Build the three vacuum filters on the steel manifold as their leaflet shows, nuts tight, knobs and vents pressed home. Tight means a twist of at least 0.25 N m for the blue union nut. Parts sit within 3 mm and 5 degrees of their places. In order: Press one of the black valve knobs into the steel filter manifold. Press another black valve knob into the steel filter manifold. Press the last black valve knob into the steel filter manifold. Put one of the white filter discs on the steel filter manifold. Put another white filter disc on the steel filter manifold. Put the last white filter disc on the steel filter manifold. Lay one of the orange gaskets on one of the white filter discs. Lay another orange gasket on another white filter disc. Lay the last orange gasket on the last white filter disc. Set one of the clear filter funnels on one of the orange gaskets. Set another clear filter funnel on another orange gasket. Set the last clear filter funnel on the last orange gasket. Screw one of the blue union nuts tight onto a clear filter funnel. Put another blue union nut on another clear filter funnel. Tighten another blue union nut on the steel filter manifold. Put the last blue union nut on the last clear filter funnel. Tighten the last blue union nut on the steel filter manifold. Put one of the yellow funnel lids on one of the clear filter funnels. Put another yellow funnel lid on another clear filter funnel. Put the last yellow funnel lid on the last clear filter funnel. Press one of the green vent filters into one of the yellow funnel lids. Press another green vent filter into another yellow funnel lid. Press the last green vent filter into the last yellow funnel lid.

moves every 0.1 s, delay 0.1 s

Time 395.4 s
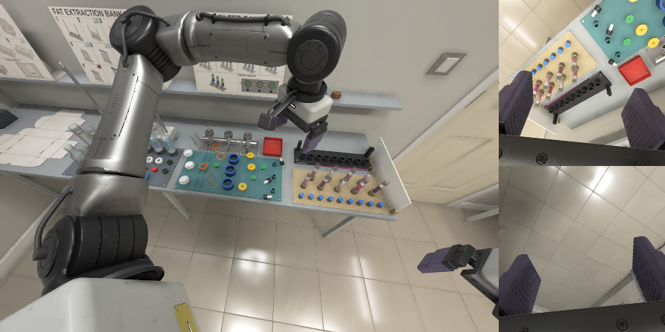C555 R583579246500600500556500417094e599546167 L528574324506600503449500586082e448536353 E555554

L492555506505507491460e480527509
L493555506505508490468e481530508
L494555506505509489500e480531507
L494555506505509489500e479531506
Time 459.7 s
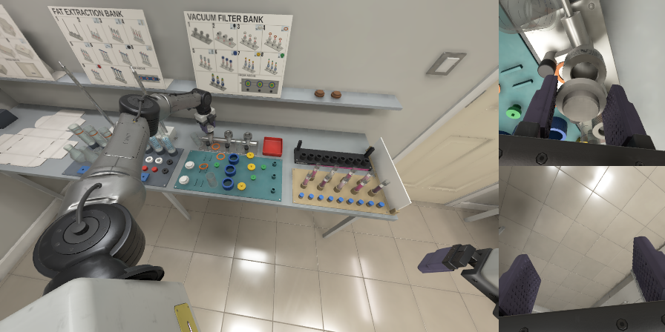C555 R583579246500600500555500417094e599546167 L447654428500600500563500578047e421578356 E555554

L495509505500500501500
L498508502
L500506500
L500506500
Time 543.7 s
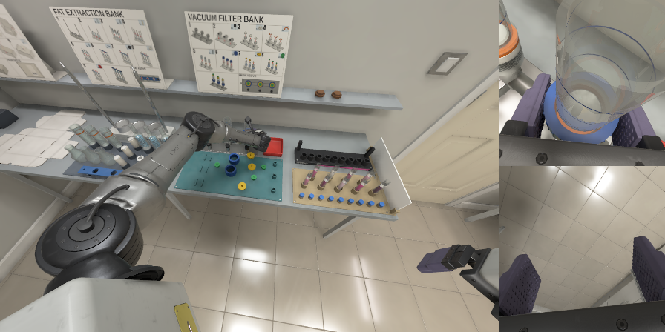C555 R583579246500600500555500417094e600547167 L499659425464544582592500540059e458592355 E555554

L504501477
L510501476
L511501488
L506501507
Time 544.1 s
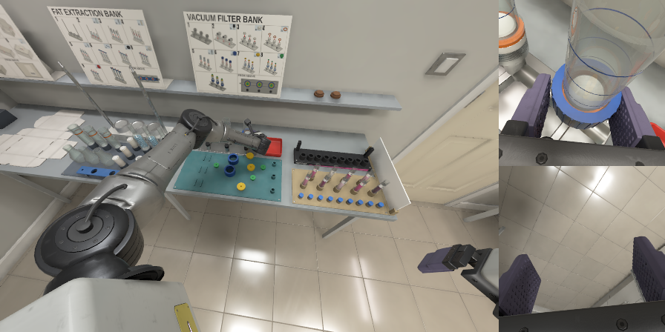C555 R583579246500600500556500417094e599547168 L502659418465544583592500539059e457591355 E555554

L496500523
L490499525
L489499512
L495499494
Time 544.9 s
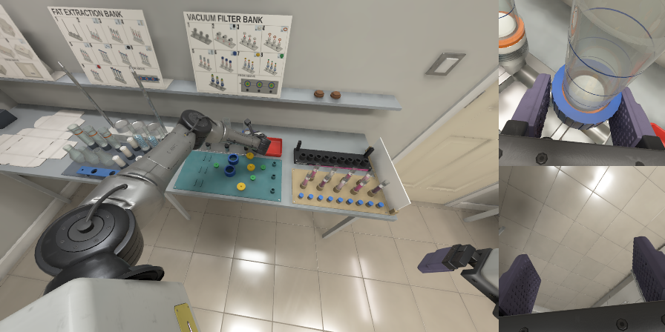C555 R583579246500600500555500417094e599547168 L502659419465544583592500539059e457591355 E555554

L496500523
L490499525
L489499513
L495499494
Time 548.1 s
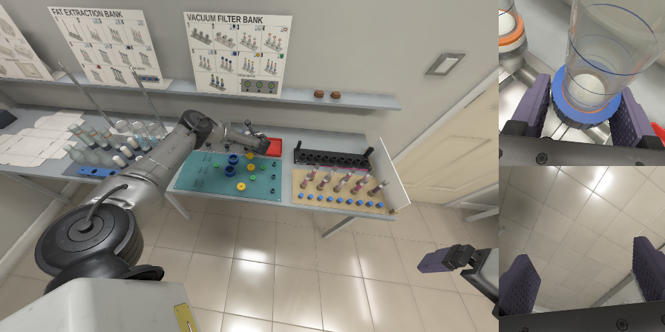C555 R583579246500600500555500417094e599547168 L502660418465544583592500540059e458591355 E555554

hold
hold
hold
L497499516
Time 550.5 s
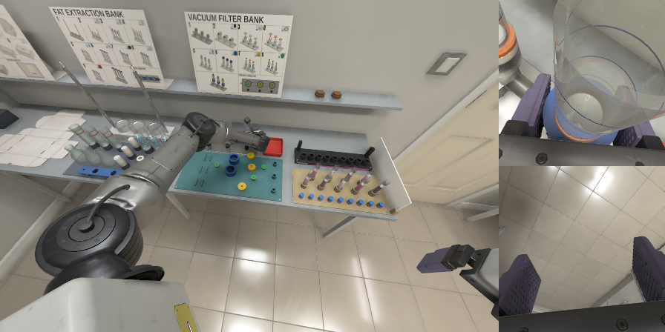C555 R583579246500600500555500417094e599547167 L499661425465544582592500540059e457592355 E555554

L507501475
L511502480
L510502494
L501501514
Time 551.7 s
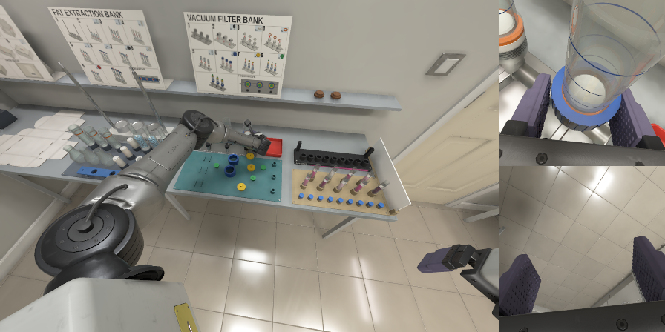C555 R583579246500600500556500417094e599547168 L501661421465544582592500540059e458592355 E555554

hold
hold
L501500499
hold
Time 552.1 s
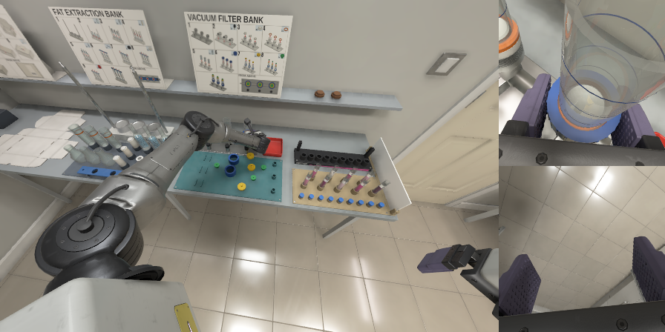C555 R583579246500600500555500417094e599547167 L500661423465544582592500540059e458592355 E555554

hold
L500499501
L500500501
hold
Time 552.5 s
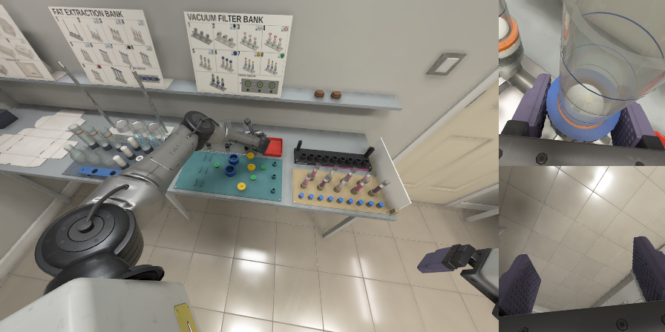C555 R583579246500600500555500417094e599547167 L500661423465544583592500540059e458592355 E555554

hold
hold
L500500500500500500495
hold
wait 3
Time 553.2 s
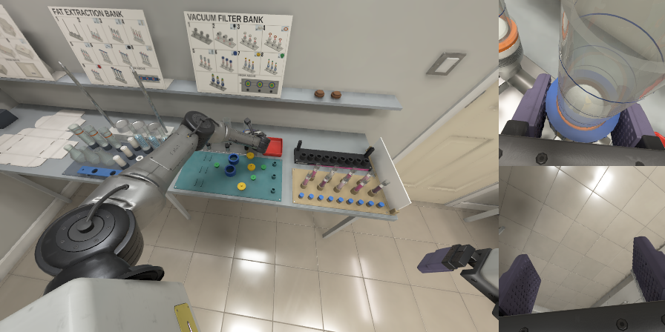C555 R583579246500600500555500417094e599547168 L500661423464544582592500540057e458592355 E555554

L501500500500500500495
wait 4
L502500501500508500500
L503500501500515500500
L503500501500521500500
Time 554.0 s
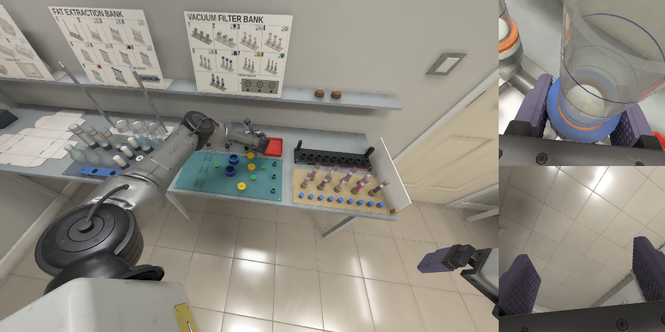C555 R583579246500600500555500417094e599547168 L500661423469544584594500534056e455591355 E555554

L503499502500524500500
L504499502500526500500
L504499500500526500500
L504500499500522500500
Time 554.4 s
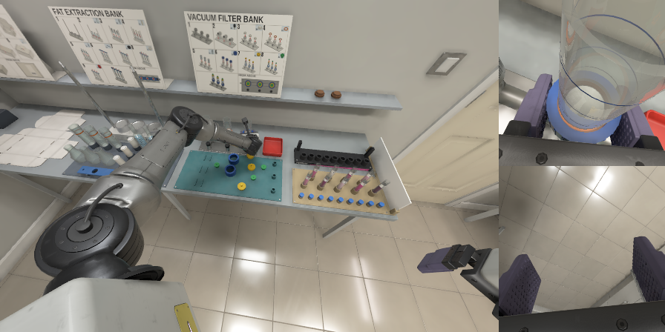C555 R583579246500600500556500417094e599547168 L501661424495544590600500505057e445588357 E555554

L503500499500518500500
L502500499500511500500
hold
hold
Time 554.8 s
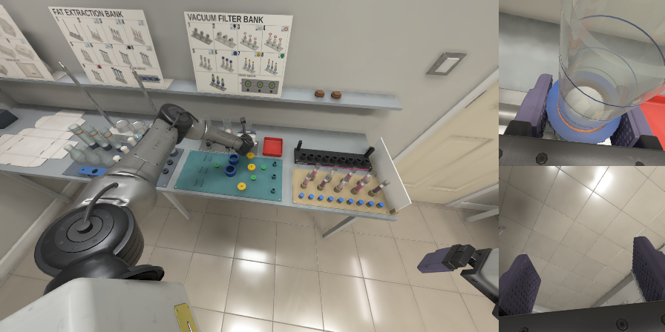C555 R583579246500600500555500417094e599547167 L502661424512544589599500486056e440587357 E555554

L501500498500501500512
hold
hold
hold
L500500499500501500500
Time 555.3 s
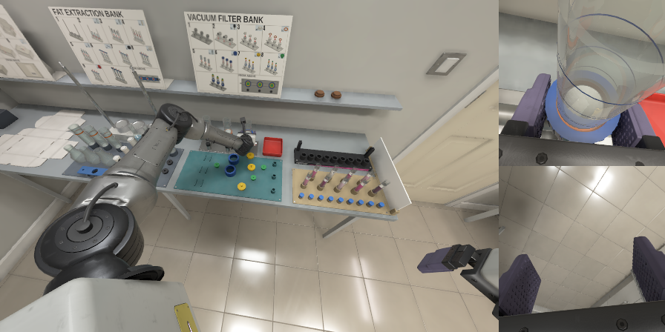C555 R583579246500600500555500417094e599547168 L502661423513544589599500485068e440586357 E555554

hold
L499499500
L499500494
L498500487
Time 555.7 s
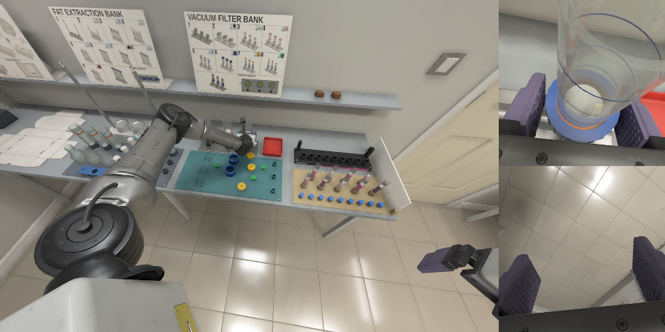C555 R583579246500600500556500417094e599547167 L502660422514544589599500485068e439586357 E555554

L496500476
L495500466e489494500
L491496460498497500500
L488492458495494500500
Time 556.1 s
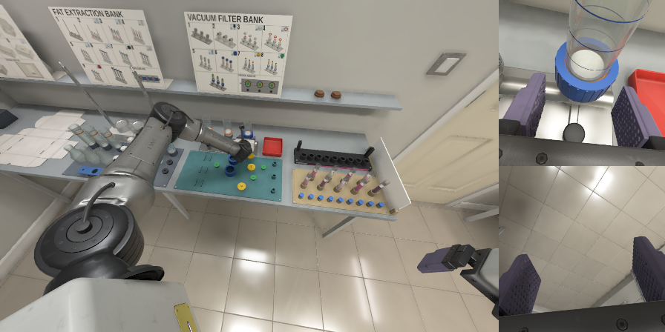C555 R583579246500600500555500417094e599547168 L499660410512545589599500486068e435584357 E555554

L483493458492490500500
L481498457490486500500
L481501459489484500500
L482503461488484500500
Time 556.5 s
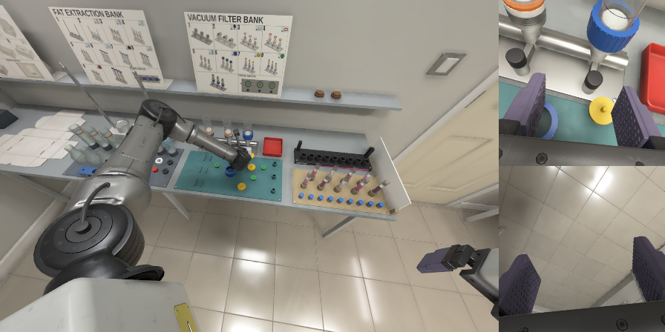C555 R583579246500600500555500417094e599547167 L492659392497556583600499504068e429582357 E555554

L482504462488484499500
L481505461488484498500
L481508459489485498500e497498500
L482512460490486498500e498500500
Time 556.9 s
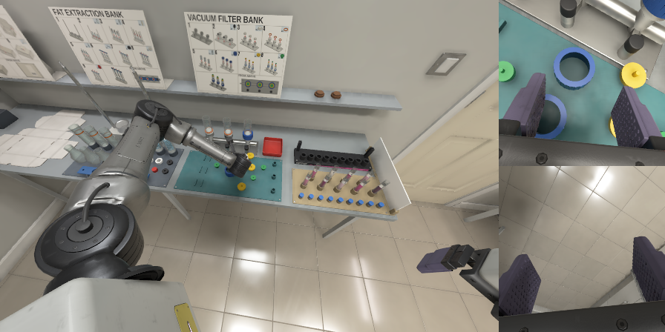C555 R583579246500600500555500417094e599547167 L484661376482569570597500525068e426582356 E555554

L488513470493490498500
L492513483496494499500
L497509493498497499500
hold
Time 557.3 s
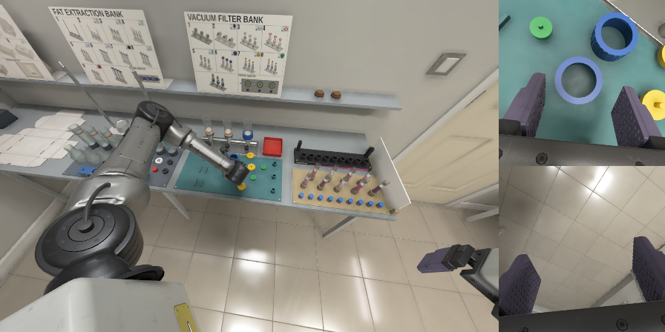C555 R583579246500600500555500417094e599547168 L480665367477574563594500535068e427584356 E555554

hold
hold
L498509503
L497517506500500501500
L496521508
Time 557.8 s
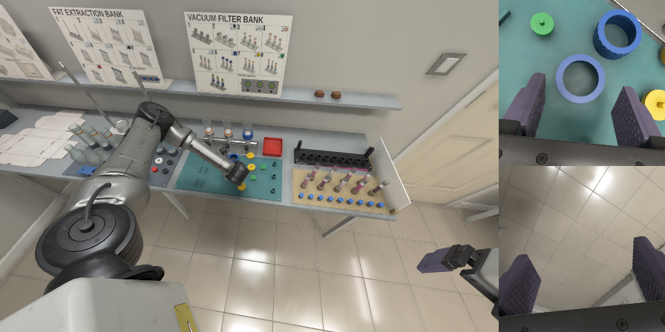C555 R583579246500600500556500417094e599547167 L479668368476574563594500535068e427585356 E555554

L498520507
L498516506
L499510503
hold
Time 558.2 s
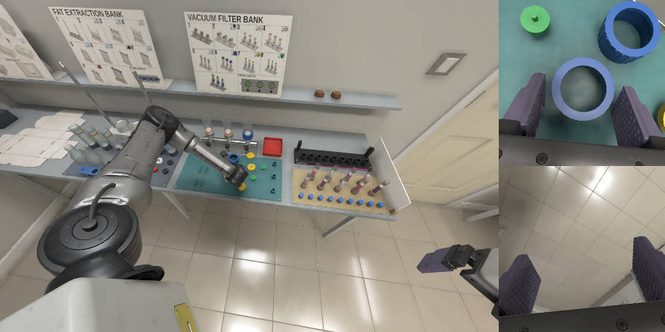C555 R583579246500600500555500417094e599547168 L478675371476574563594500535068e429588356 E555554

L500501500
hold
hold
L500500500499500500480
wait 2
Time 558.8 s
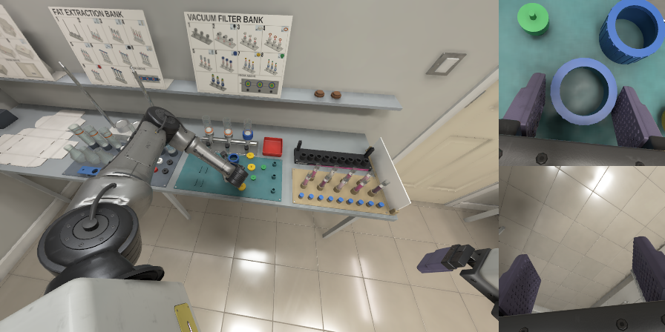C555 R583579246500600500555500417094e599547168 L478676371476575562594501535068e429588356 E555554

hold
hold
hold
hold
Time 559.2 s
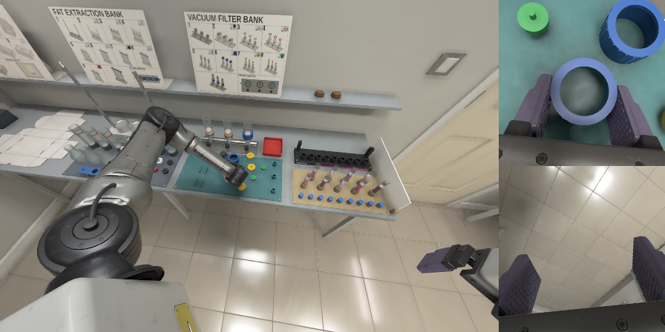C555 R583579246500600500555500417094e599547168 L478676371476575562594501535056e429588356 E555554

hold
L500495500
L500486501500500500490
L500473502501499500500
L499458503
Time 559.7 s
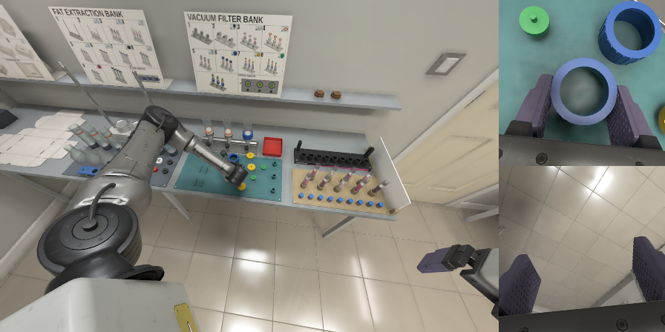C555 R583579246500600500555500417094e599547168 L478672371476575562594501535056e427586356 E555554

L499448506
L498446510501499501500
L499447516502499501500
L499449522
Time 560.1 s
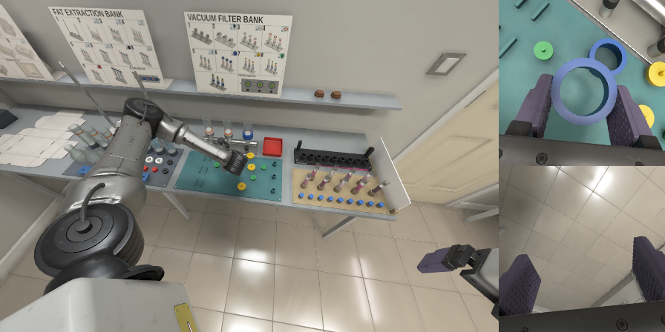C555 R583579246500600500555500417094e599547167 L478651374475573563593500536056e418577355 E555554

L498453530502499501500
L496459537
L496467543502499501500
L496476549502499500500e497491500
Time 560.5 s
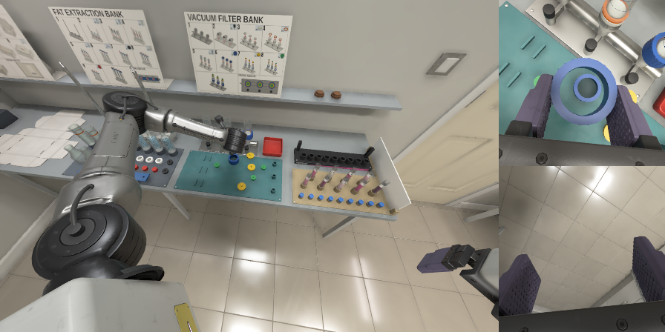C555 R583579246500600500555500417094e599547167 L477633387473572564593501538056e412572354 E555554

L496484553502499500500
L496491555502499500500
L496499554502499501500
L496506551
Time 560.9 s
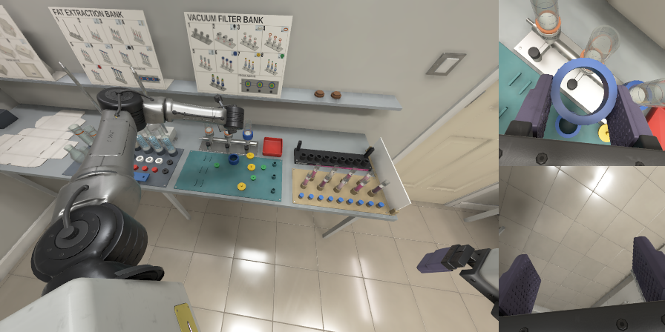C555 R583579246500600500555500417094e599547167 L476627409472570565592500539056e415571355 E555554

L496514541
L498523523501500500500
L499526508
L500521501
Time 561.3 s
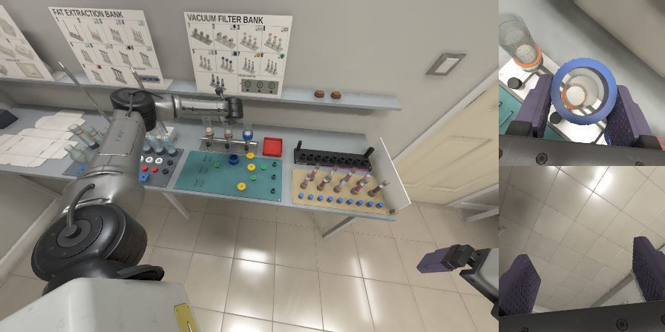C555 R583579246500600500556500417094e599547167 L475633423471570566592501540056e421574356 E555554

L500512500
hold
hold
hold
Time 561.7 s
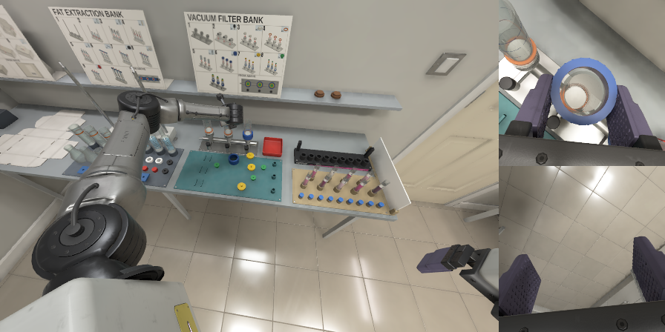C555 R583579246500600500555500417094e599547168 L474638424471569566592500540056e422575356 E555554

hold
L501500500
L501501499
L501503499
L500504500
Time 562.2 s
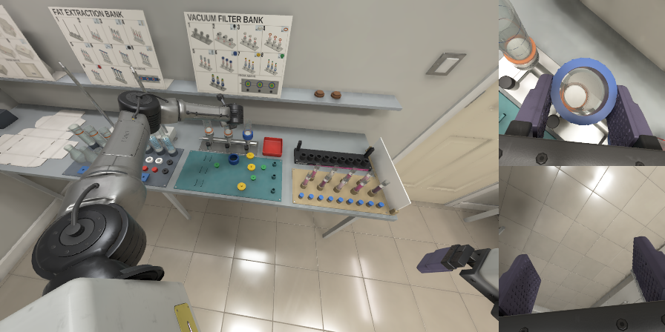C555 R583579246500600500555500417094e599547167 L475638423471569566592500540056e422575356 E555554

L500504501
L500503500
L500503500
L500503500
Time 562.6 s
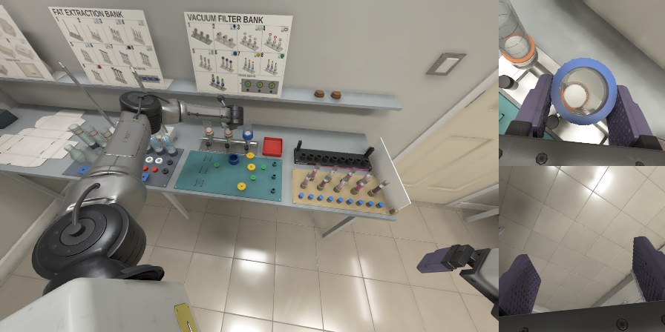C555 R583579246500600500555500417094e599547167 L475640423471569566592500540056e423575356 E555554

hold
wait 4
L499500499
hold
hold
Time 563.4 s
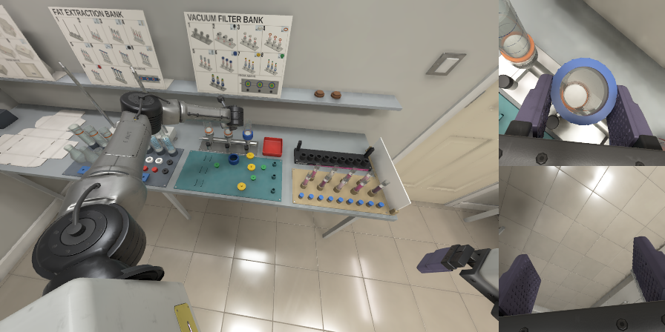C555 R583579246500600500555500417094e599547167 L475640423471569566592500540056e422576356 E555554

hold
L500508500498500498500e503498501
L501516499495500497500
L501523499495500498500
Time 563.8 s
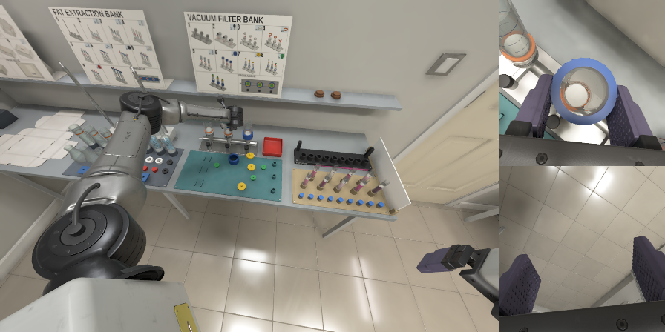C555 R583580246500600500556500417094e599547167 L475643423472571564592500540056e423576357 E555554

L501526499497500499500
L500524500
L500519500
L500515500
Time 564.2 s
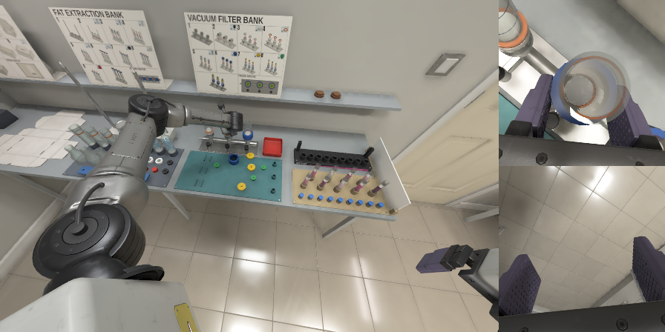C555 R583580246500600500555500417094e599547168 L475653423473574562592500540056e427579357 E555554

L500513499
L500511500
L500509500
L501505500
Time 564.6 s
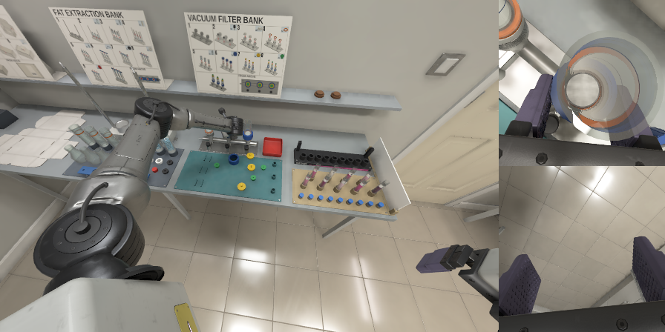C555 R583580246500600500555500417094e600547168 L475658423473574562592500540056e429581357 E555554

L501504500
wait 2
L501504500499500499510
L501504500499500499504
hold
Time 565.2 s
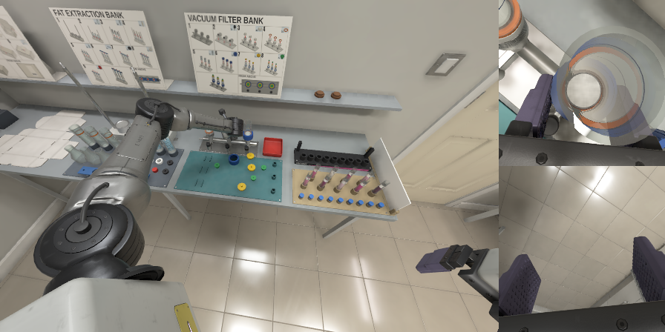C555 R583580246500600500556500417094e600547167 L475658423473574562591500540055e429581357 E555554

hold
L500500500503500501500
L499499501507500503500
L500501500511500505500
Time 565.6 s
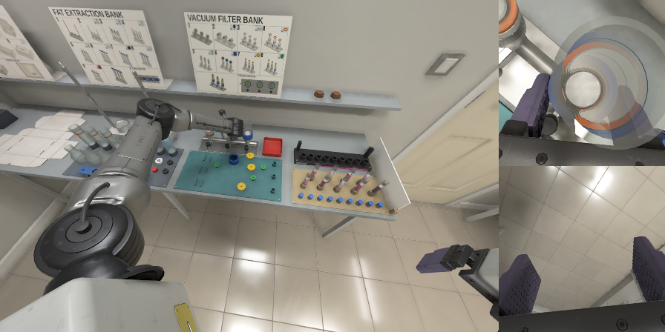C555 R583580246500600500555500417094e599547167 L475659423472572564592500540059e429582357 E555554

L500501500515500507500
L500501500518500508500
L499501500518500508500
L499501501517500508500
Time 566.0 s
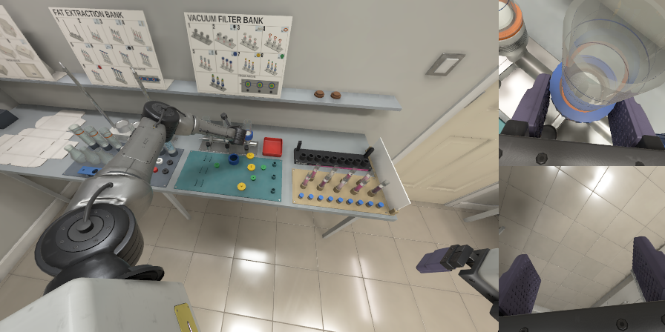C555 R583580246500600500555500417094e599547167 L475659423466553577592500540059e433586357 E555554

L499501501515500507500e514508500
L502501500511500505500
L506500499
L502500506
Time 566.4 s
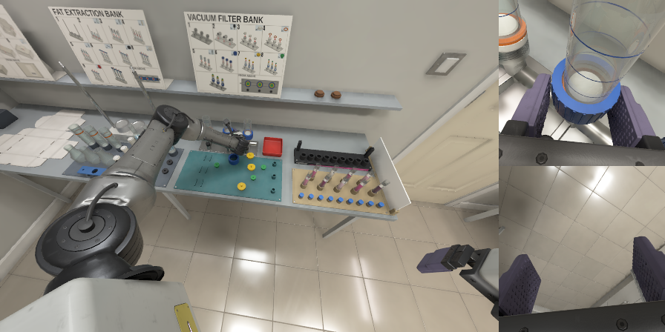C555 R583579246500600500556500417094e599547168 L475659423462535586592500540060e438588357 E555554

L495500520
L490500523
L489500512
L495500493
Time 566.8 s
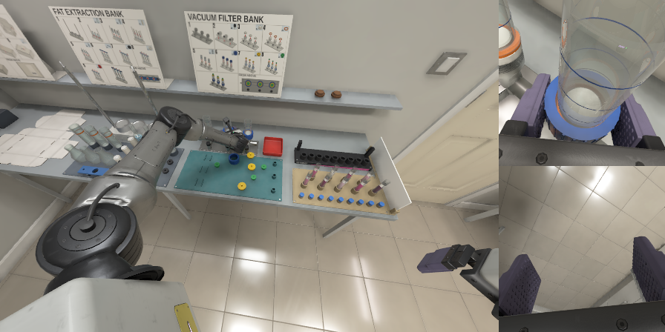C555 R583579246500600500556500417094e599547167 L472659430462535586591500540060e438589356 E555554

L504501476
L510501475
L511501488
L505501507
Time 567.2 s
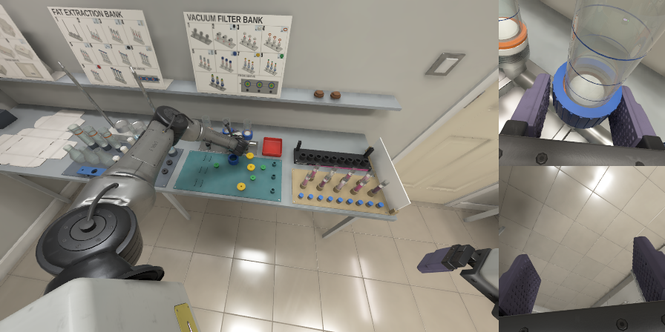C555 R583579246500600500555500417094e599547168 L474659422463535586592500540059e437588356 E555554

L496500524
L489499525
L489499512e497498501
L495499493e493494501
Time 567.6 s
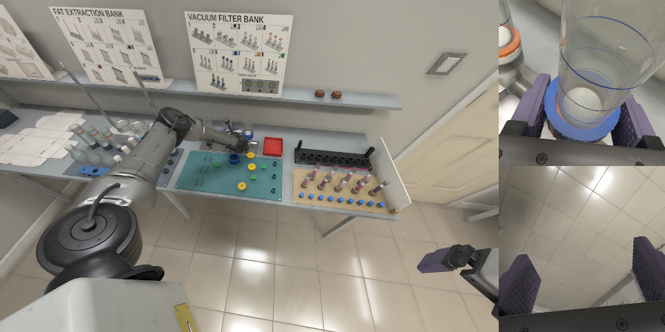C555 R583579246500600500555500417094e599547167 L472659430462535586591500540059e438589356 E555554

L505500476e495496501
L510501475
L511501488
L505501507
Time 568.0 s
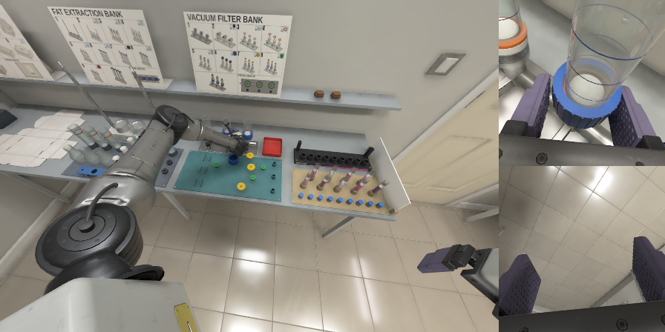C555 R583579246500600500555500417094e599547168 L474659422463535586592500540059e438588357 E555554

L496499524
L490499525
L489499512
L495499493
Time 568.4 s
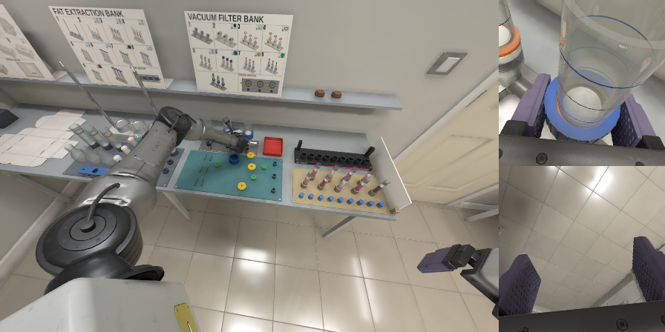C555 R583579246500600500555500417094e600547168 L473659429462535586591500541060e439589357 E555554

L504501476
L510501476
L511501488
L505501507
